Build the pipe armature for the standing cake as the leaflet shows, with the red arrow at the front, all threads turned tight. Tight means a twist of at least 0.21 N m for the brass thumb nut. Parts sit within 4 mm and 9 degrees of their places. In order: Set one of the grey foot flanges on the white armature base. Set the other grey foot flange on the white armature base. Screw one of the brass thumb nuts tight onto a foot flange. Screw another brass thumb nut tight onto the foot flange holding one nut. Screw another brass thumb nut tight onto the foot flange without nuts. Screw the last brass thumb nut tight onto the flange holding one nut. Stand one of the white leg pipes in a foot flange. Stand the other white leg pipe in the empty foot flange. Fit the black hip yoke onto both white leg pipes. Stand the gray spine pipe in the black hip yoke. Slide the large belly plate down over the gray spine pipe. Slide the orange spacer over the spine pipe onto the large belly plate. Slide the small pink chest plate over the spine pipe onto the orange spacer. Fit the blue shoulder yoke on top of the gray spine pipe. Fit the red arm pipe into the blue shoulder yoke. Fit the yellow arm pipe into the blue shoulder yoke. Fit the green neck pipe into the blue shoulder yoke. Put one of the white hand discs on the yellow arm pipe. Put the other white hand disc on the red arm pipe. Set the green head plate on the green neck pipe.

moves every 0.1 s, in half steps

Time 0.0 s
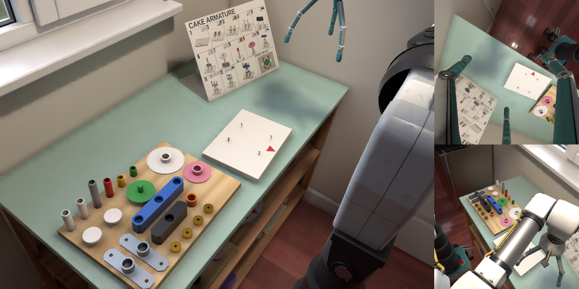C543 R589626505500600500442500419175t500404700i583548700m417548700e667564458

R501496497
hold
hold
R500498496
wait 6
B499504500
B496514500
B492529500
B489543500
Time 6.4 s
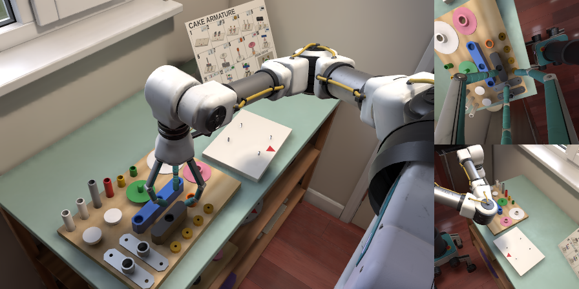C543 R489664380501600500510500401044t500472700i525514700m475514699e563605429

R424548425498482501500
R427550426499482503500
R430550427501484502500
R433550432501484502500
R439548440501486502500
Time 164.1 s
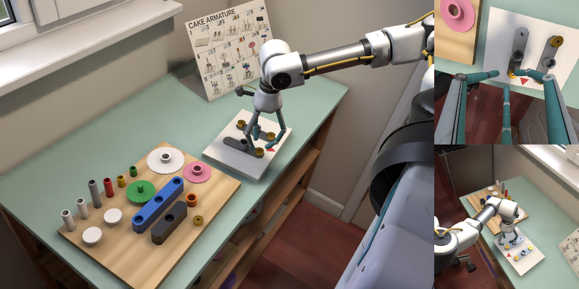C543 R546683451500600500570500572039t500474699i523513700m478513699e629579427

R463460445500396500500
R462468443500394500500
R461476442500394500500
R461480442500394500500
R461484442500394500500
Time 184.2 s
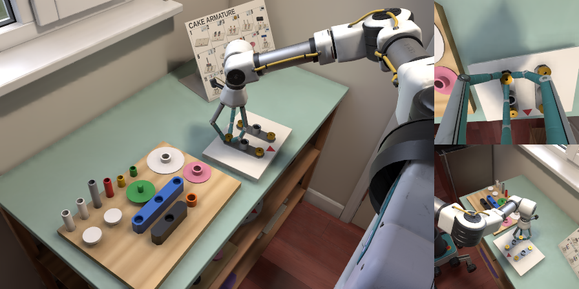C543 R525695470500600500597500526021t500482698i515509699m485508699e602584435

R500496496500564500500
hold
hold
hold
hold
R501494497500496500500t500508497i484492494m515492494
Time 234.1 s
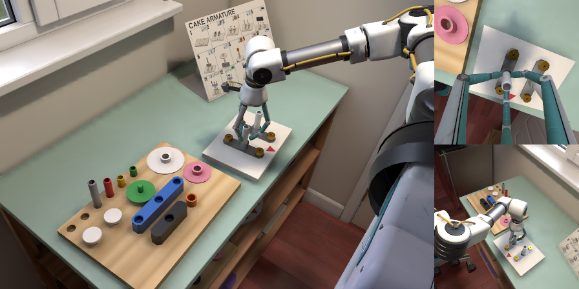C543 R537687463498600502565500576024t500480698i516509698m485508698e619580431

Rt500498501i504502501m496503501
Rt500498501i503502501m497502501
hold
Rt500499500
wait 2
R499482498
R499462498t500497500i503502500m497502500
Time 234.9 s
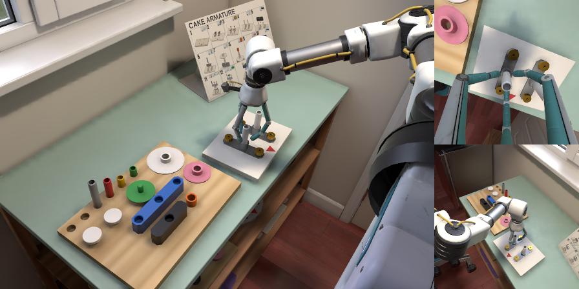C543 R537687463498600502565500576032t500477699i520511699m481511699e619580431

R499426498500496500500t500491500i508505500m492505500
R497400490500490500500t500489500i510506500m490506500
R482388471500478500500t500492500
R466396448499464498500
R444418419499450498500
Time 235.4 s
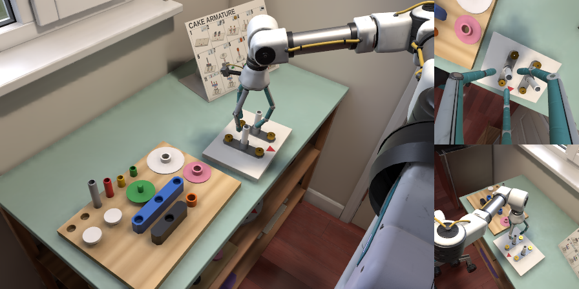C543 R536673462498600502560500580056t500465699i530517699m470517699e622577430

R430442402501440497500
R423466390501434497500e451494518
R422480388501432497500e444496519
R423492390499432498500e434494521
R425500393499432498500e433502519
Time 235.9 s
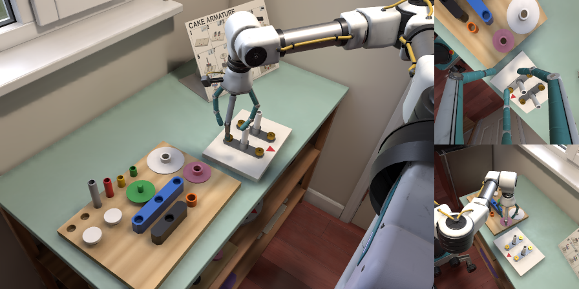C543 R521663441499600502520498598057t500465699i530518699m470518699e613576433

R426508395499432498500e426504518
R428512396499432498500
R428516396499432498500
R429518397499432498500
R428522396499432498500
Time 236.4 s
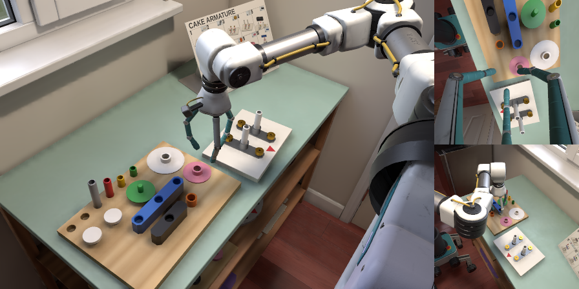C543 R508666422500600501475499597057t500465699i530518699m470518699e596577436

R427526397500432500500
R426532395498432501500e400516501
R425538393498432501500
R426542395498436501500
R430548399499440498500
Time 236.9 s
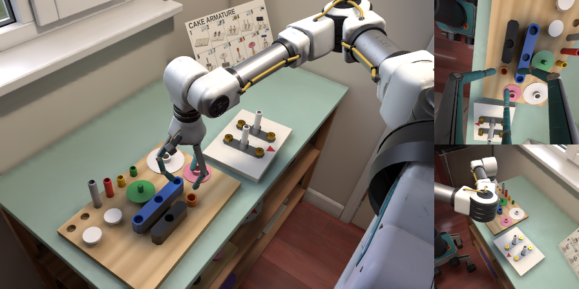C543 R493673402500600500435500576057t500465699i530518699m470518699e576581436

R440548412500450500500
R452548426500458500500
R465542446498472501500
R477538463498482501500
R485530476
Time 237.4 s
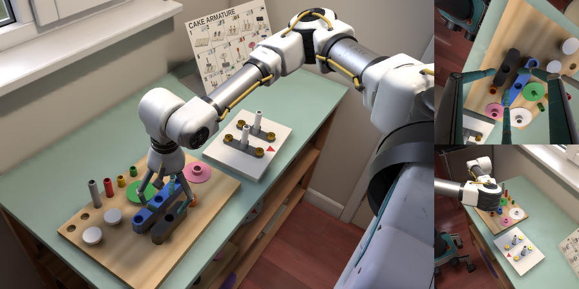C543 R484682389501600500417500556057t500465699i530518699m470518699e561587433

R492522486
R497514490500498500500
hold
R501502497
hold
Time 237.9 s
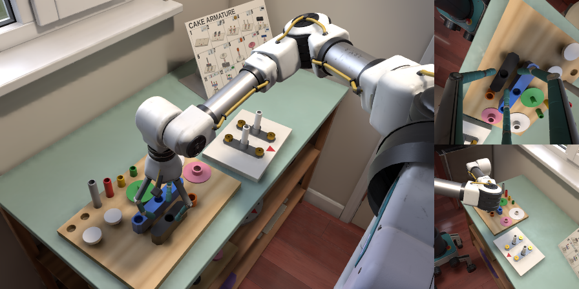C543 R483685387501600500416501555057t500465699i530518699m470518699e559589432

hold
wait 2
R502510499e503498501
R502522499
R502534499
R501538497
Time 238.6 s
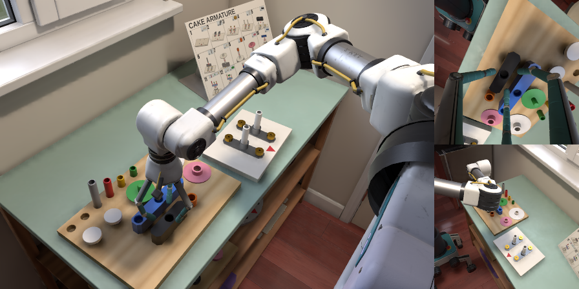C543 R483688387501600500416501555057t500465699i530518699m470518699e559589432

R501532497
R501524497
R501514497
hold
hold
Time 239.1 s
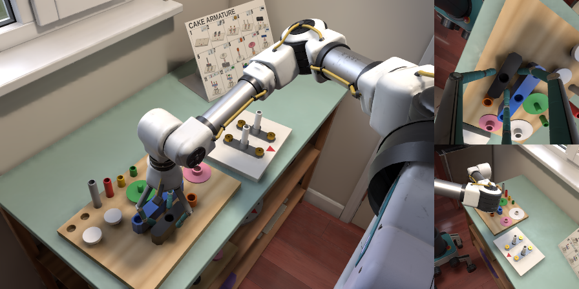C543 R483693387501600500416501555057t500465699i530518699m470518699e558592431

Rt500503500i498499500m502499500
Rt500508500i493496500m507496500
Rt500501500i498499500m502499500
Rt500506499i492495499m508495499
Rt500511498i487492497m513492497
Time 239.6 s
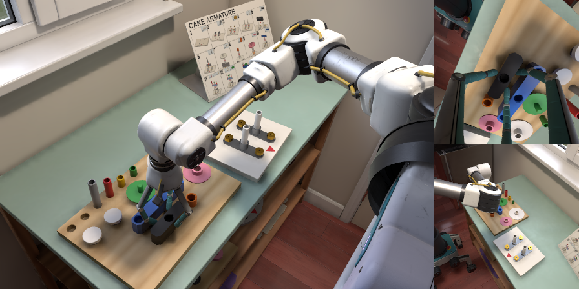C543 R483693387501600500416501555046t500470699i525515699m475515699e558592431

Rt500512497i486492496m514492496
Rt500513497i489492497m510492497
Rt500514497i494492498m506491498
Rt500512497i496491498
Ri496490498m505490498
hold
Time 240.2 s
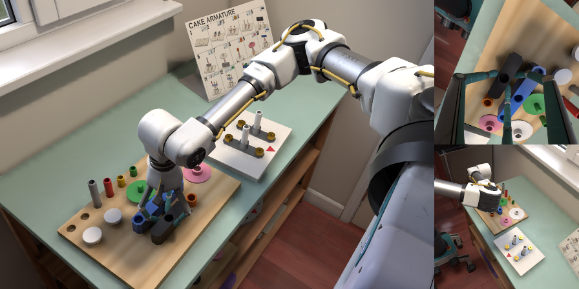C543 R483693387501600500416501555035t500472699i517513698m483513698e558592431

Ri496490498m503489498
hold
R501494497
R501482497i498490498m503490498
R502464499
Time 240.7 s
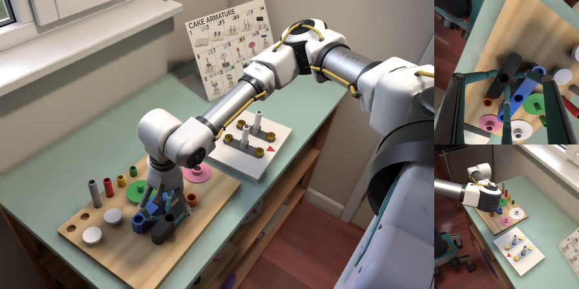C543 R483693387501600500416501555035t500471699i518512698m482512698e558592431

R508440510
R516422525i499490498m502490498
R534414557e565446523
R551416584500498500500e591446525
R565424606e611448523
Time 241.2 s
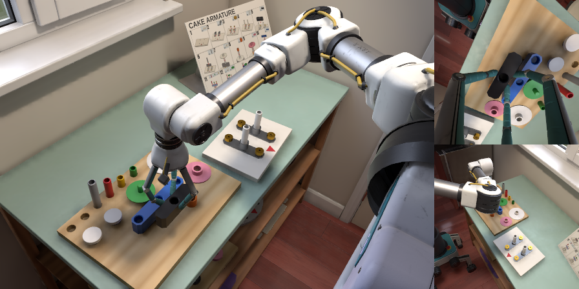C543 R487680394500600500416500555035t500471699i518511698m482512698e566584435

R572434618e617456517
R575442623e620462511
R577448626e617470504
R578452628502498499500e614472499
R578458628
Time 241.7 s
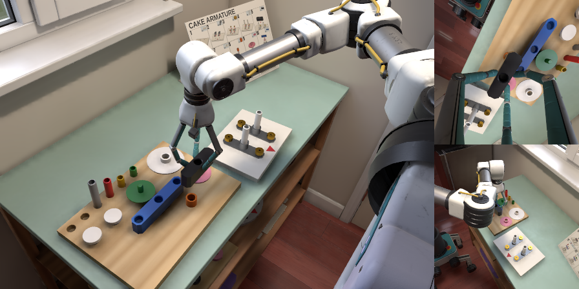C543 R500670416500600499416500554035t500471699i518511698m482512698e589577437

R578462628
R577464631
R579468630500498500500
R580472632
R582476631e563492486
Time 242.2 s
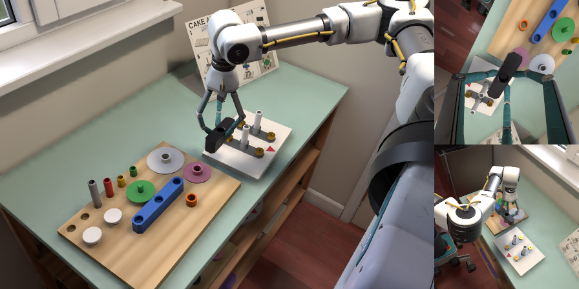C543 R514663442500600500415500553035t500471699i518511698m482512698e606575435

R580480632e548494487
R576486625e540492489
R571494616502498499500
R563502600
R550508582
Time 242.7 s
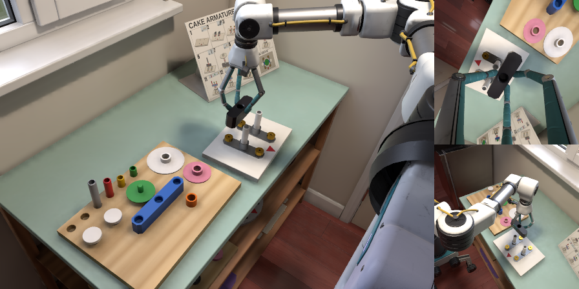C543 R530661468500600499415500552035t500471699i518511698m482511698e614573433

R537514559
R528516542
R518516524
R510514513
R505510504
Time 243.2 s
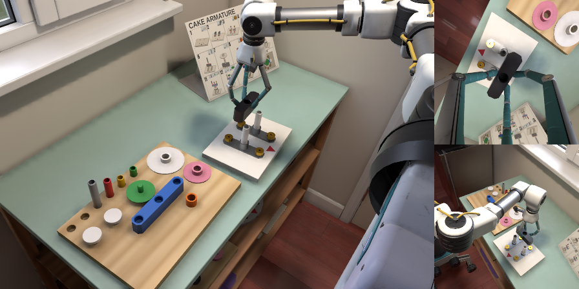C543 R535665478500600500415500552035t500471699i518511698m482511698e614574433

hold
hold
hold
hold
R509500491
R519502485
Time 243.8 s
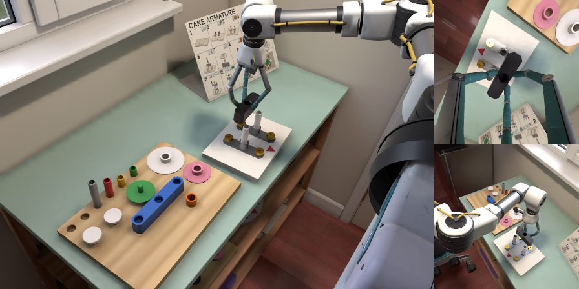C543 R535666478500600500415500552035t500471699i518511698m482511698e614575433

R527506478
R531506478
R526506481500502500500
R521506484
R512506489t500515497i499491499m501490499
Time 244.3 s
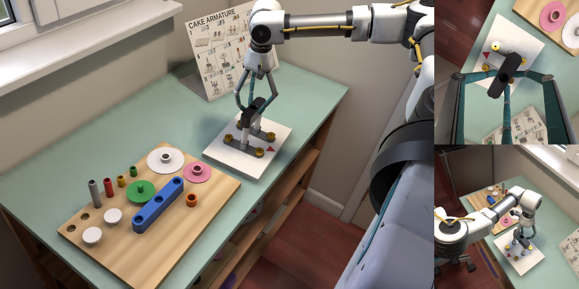C543 R540668475500600500415500552035t500471699i518511698m482511698e619575431

R507508492
R503508494
R503512496
R501514497
R501518497
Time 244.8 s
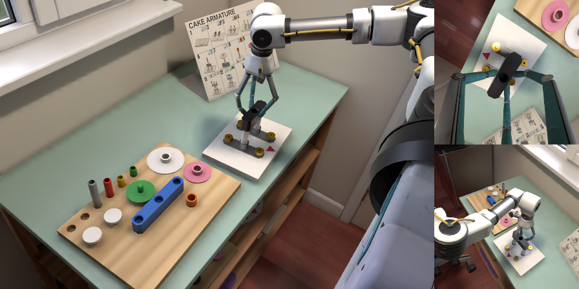C543 R541670474500600500415500553035t500470699i518511698m482511699e620576431

R500518496
R500518496
R500512496
hold
hold
hold
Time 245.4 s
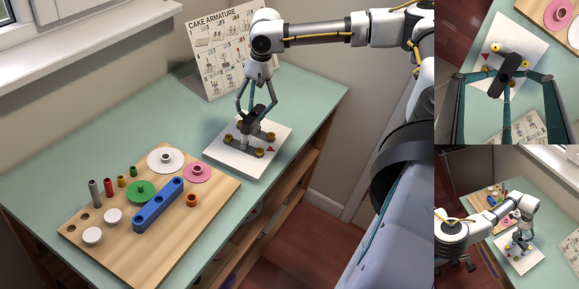C543 R541674474500600500415500553036t500469699i518512699m482512699e619576431

R501500497t500508498i499495499m501495499
Rt500499500i500500501m500500501
Ri501500500m499500500
Rt500499500i502501500m498501500
Rt500499500i503501500m497501500
Rt500498500i503501500m497501500
Rt500493500i509504500m490505500
Rt500495500i509504500
